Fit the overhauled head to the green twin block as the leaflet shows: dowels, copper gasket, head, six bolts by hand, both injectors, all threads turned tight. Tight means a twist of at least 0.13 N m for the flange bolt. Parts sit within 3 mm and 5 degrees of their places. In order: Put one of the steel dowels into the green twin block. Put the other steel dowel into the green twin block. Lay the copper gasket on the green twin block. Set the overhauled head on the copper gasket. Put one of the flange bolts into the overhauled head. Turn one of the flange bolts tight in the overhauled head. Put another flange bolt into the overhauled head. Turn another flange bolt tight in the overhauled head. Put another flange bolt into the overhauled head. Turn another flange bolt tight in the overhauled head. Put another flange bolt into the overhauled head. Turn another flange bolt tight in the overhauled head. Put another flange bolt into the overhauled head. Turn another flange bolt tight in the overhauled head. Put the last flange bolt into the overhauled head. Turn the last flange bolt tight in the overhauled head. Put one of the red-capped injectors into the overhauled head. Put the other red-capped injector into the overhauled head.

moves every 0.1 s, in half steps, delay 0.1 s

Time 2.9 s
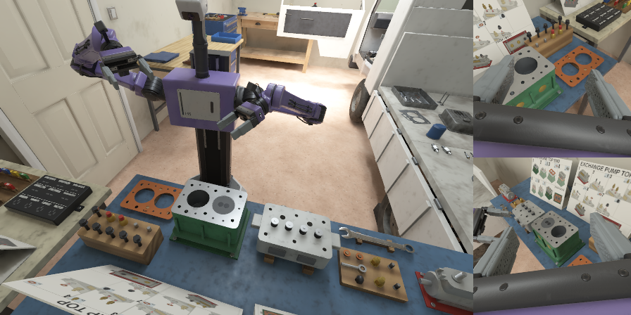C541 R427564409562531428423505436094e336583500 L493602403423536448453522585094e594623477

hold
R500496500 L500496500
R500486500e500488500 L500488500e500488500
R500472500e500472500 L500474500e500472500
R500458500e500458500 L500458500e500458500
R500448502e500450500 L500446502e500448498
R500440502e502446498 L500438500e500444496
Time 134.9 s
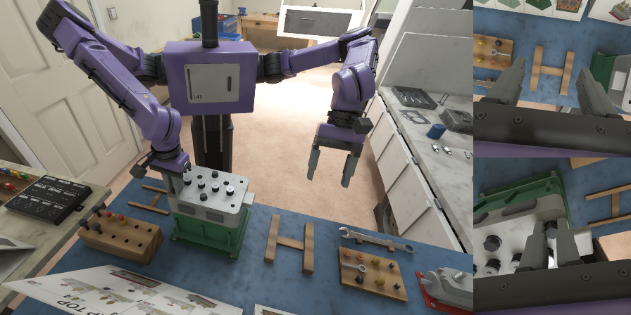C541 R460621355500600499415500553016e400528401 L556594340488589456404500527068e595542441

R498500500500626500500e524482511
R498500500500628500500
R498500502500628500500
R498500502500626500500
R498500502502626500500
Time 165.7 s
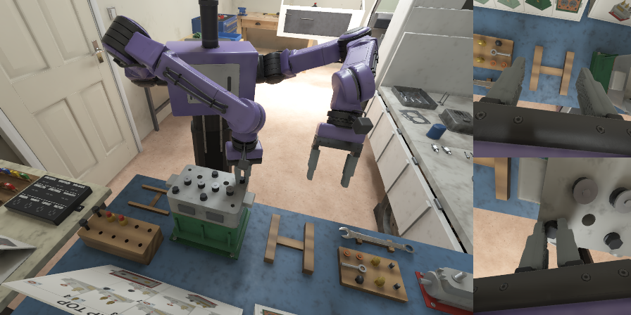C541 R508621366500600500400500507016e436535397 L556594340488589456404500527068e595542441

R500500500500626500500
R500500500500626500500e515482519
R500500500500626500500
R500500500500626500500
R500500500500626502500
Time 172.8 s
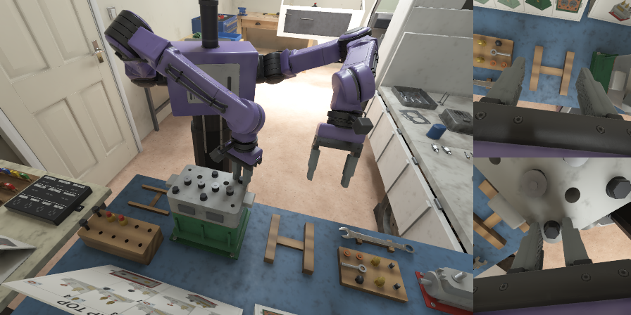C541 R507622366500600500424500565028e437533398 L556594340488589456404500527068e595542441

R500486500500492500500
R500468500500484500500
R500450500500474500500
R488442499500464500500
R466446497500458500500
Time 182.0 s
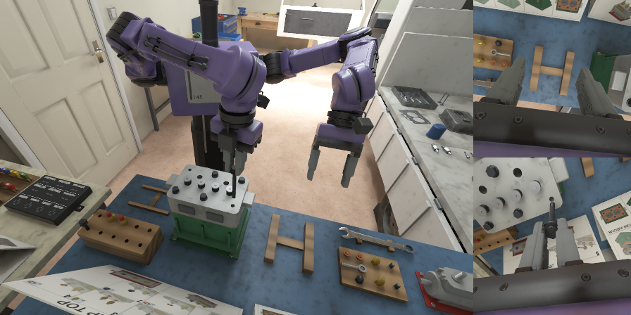C541 R501589343500600500589500454016e438534398 L556594340488589456404500527068e595542441

hold
R500510500
R498522502
R498538502
R498544502
R500542502e496506496
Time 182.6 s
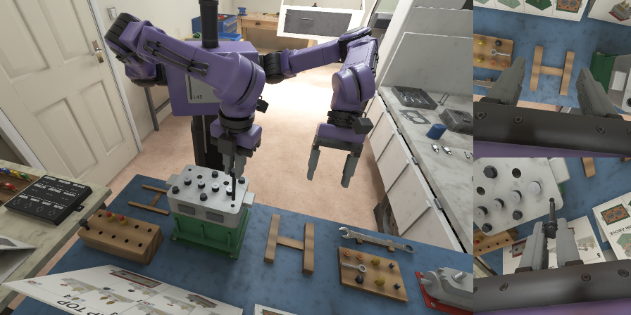C541 R501594343500600500589500454016e436535396 L556594340488589456404500527068e595542441

R500536502
R500544502
R500556500
R498572500
R500576498
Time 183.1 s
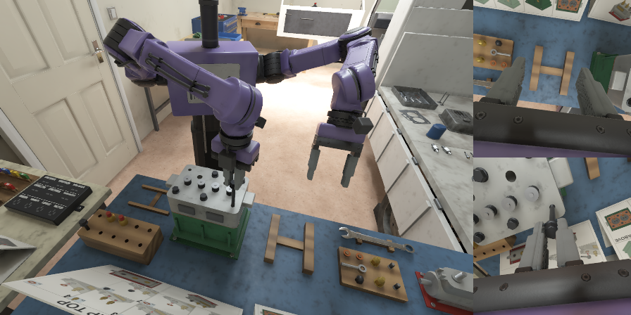C541 R501605343500600500589500454016e436539394 L556594340488589456404500527068e595542441

R500574500
R500564500
R500546500
R500532500500506500500
R500516500500542500500
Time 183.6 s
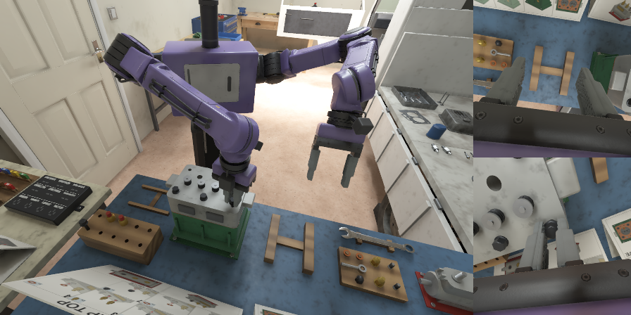C541 R501620343500600500588500453016e436544391 L556594340488589456404500527068e595542441

R500506500498584500500e506492506
R500504500498612500500
R500504500500620500500
R500504500500622500500
R500504500500622500500e510490508
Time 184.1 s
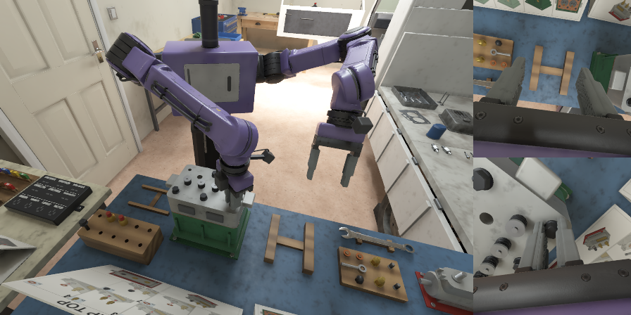C541 R501621343500600500537500407016e437543392 L556594340488589456404500527068e595542441

R500504500500622500500
R500504500500622500500
R500504500500622500500
R500504500500622500500e512490511
R500504500500622500500
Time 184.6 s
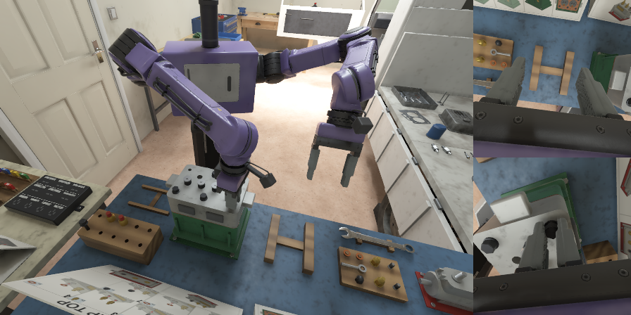C541 R501621343500600500445500417016e439541394 L556594340488589456404500527068e595542441

R500504500500622500500
R498504500500622500500
R498502500500622500500e517488513
R498502500502622500500
R498502500502622500500
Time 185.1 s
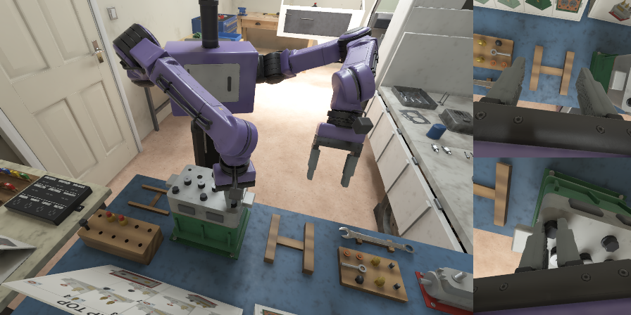C541 R501621343501600500400501498016e442538397 L556594340488589456404500527068e595542441

R498502500500622500500e508496504
R498502500500622500500
R498502500500622500500e502502496
R498502500502622502500
R498502500502622500500e498504496
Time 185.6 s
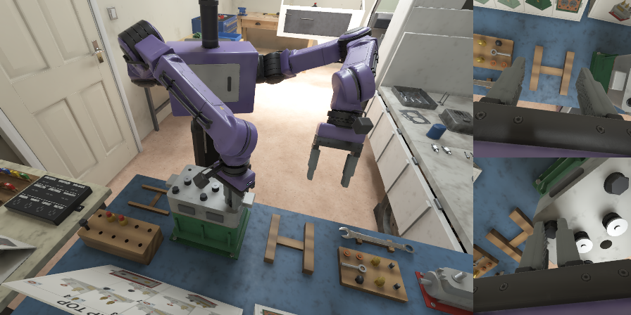C541 R501621343501600500442501581016e443538397 L556594340488589456404500527068e595542441

R498502500500620500500
R498502500500620500500e496504496
R498502500500620500500
R498502500500622500500
R498502500500614500500
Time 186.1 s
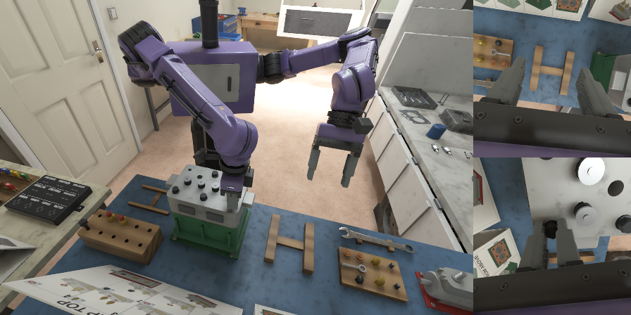C541 R501621343500600500534500594016e443538398 L556594340488589456404500527068e595542441

R498502500502578500500
R498502500502530500510
R498502500500466500500
R500500500500414500500
R500498500500384500500
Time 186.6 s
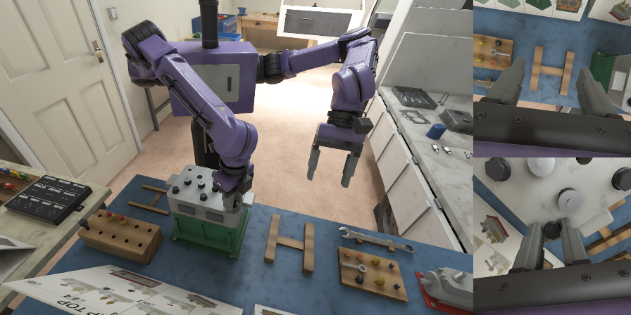C541 R501621343500600500559500581026e444538398 L556594340488589456404500527068e595542441

R500498500500374500500
R500500500500374500500
R500500500500374500500e488508489
R500500500500374500500
R500500500500374500500
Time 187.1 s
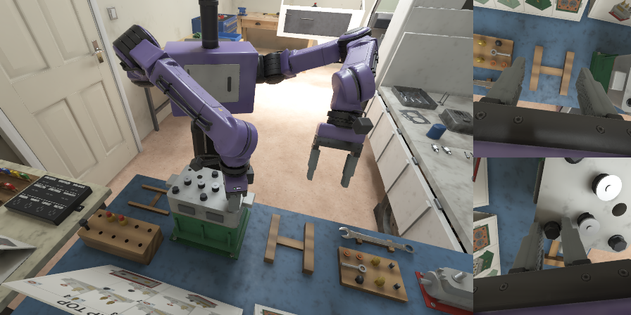C541 R501621343500600500475500597026e440540395 L556594340488589456404500527068e595542441

R500500502500374500500
R500500500500374500500
R500500500500374500500e492506496
R500500500500374500500
R500500500500374500500
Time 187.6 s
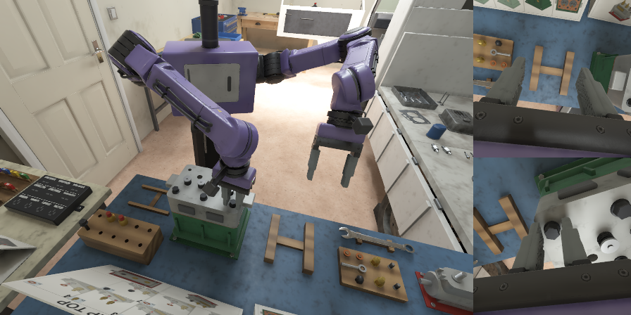C541 R501621343500600500402500520026e438542393 L556594340488589456404500527068e595542441

R500500500500374500500
R500500500500374498500
R500500500500374500500
R500500502500374500500
R498500500500374500500e496504498
